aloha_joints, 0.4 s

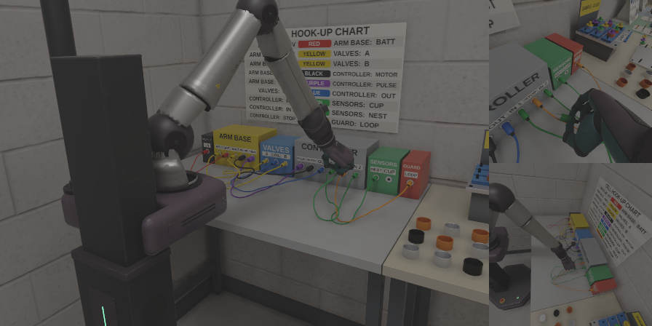R joints 26 43 10 99 103 -12 -46, 618 -177 98, 37 33 -86, 33 -92 -21, 2, tips 17 34 106, 18 57 109, 6 45 63, -10 43 56, -22 42 51. Torso joints 697. Base. Camera -543 -619 509, 79 54 -29, 56 -83 -4
[0.456, 0.748, 0.170, 1.736, 1.806, -0.208, -0.808, 0.02, 0.017, 0.034, 0.106, 0.018, 0.057, 0.109, 0.006, 0.045, 0.063, -0.010, 0.043, 0.056, -0.022, 0.042, 0.051, 0.697, 0.000, 0.000, 0.000]

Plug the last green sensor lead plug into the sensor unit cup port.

[0.644, 0.966, 0.310, 1.414, 2.047, -0.409, -1.013, 0.00, 0.020, 0.052, 0.096, 0.022, 0.039, 0.096, 0.006, 0.045, 0.063, -0.010, 0.042, 0.056, -0.022, 0.042, 0.051, 0.697, 0.000, 0.000, 0.000]
